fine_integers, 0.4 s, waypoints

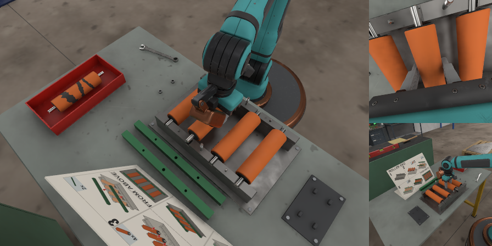R 513 234 71, 0 0 -100, -22 98 0, 47. Camera 784 497 650, -27 -43 -86, -83 55 -2
51305,23447,7066,3423,-31223,54,4739

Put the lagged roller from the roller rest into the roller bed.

51237,23435,5440,3564,-31224,84,3742
